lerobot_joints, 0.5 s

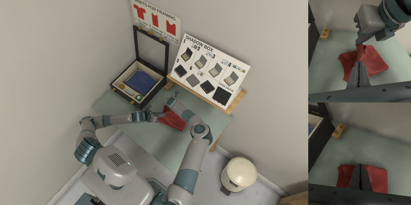R joints 81 -8 -114 61 -112 49 -106, 730 178 92, 41 18 -89, 21 -97 -10, 3. L joints 20 44 -43 122 20 -60 58, 605 205 108, 69 -27 -67, -10 -96 27, 3. Torso joints 824. Base. Camera 61 -284 1565, 35 36 -87, 61 -79 -9
{"right_j1.pos": 81.2, "right_j2.pos": -8.1, "right_j3.pos": -114.2, "right_j4.pos": 60.8, "right_j5.pos": -112.2, "right_j6.pos": 49.2, "right_j7.pos": -106.5, "right_grip.pos": 2, "left_j1.pos": 19.6, "left_j2.pos": 44.4, "left_j3.pos": -42.7, "left_j4.pos": 121.8, "left_j5.pos": 20.0, "left_j6.pos": -60.3, "left_j7.pos": 57.8, "left_grip.pos": 2, "t1.pos": 824.5, "forward.pos": 0.0, "left.pos": 0.0, "turn_left.pos": 0.0}

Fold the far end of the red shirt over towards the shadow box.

{"right_j1.pos": 77.9, "right_j2.pos": -12.5, "right_j3.pos": -114.9, "right_j4.pos": 53.4, "right_j5.pos": -111.6, "right_j6.pos": 49.3, "right_j7.pos": -108.2, "right_grip.pos": 0, "left_j1.pos": 17.0, "left_j2.pos": 47.9, "left_j3.pos": -42.9, "left_j4.pos": 116.2, "left_j5.pos": 24.8, "left_j6.pos": -49.5, "left_j7.pos": 54.7, "left_grip.pos": 2, "t1.pos": 824.6, "forward.pos": 0.0, "left.pos": -0.1, "turn_left.pos": 0.0}
